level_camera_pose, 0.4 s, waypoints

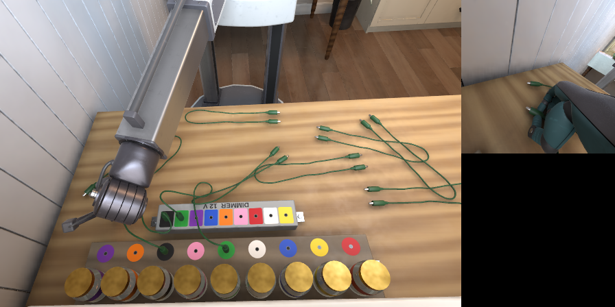R -323 587 240, -26 96 -14, -46 1 89, 0, tips 18 36 103, 19 58 103, 7 35 84, -8 31 77, -18 32 68. Base. Camera 582, -4 83 56, 100 5 0
R419647310474596486454501589000t500500500i500500500m500500500r500500500l500500500 B500500500

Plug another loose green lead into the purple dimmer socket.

R419647310474596486454500589000t501516491i504486491m500497494r500499495l502499494
